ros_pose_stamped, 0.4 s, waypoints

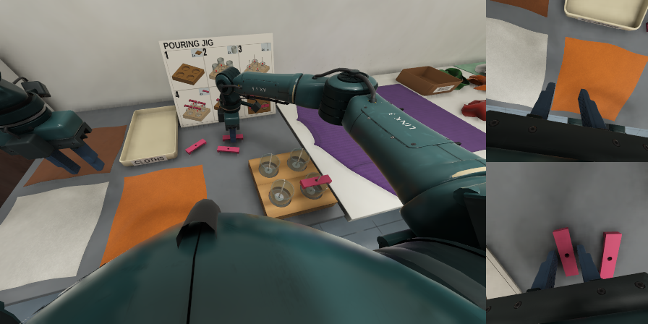R 572 -70 17, 0 0 -100, -100 9 0, 33. L 381 280 162, 0 0 -100, 0 -100 0, 39. Base. Head -12 52. Camera 103 -15 445, 61 -12 -78, -20 -98 0
right_pose: {position: {x: 0.5718, y: -0.0701, z: 0.0170}, orientation: {x: 0.674, y: -0.739, z: 0.001, w: 0.001}}
right_gripper: {position: 0.0329}
left_pose: {position: {x: 0.3811, y: 0.2799, z: 0.1623}, orientation: {x: -1.000, y: 0.000, z: -0.001, w: 0.002}}
left_gripper: {position: 0.0390}
base: {forward: 0.0000, left: 0.0000, turn_left: 0.000}
head: {pan: -0.201, tilt: 0.900}

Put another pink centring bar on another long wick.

right_pose: {position: {x: 0.5718, y: -0.0700, z: 0.0169}, orientation: {x: 0.674, y: -0.738, z: 0.001, w: 0.001}}
right_gripper: {position: 0.0209}
head: {pan: -0.199, tilt: 0.899}
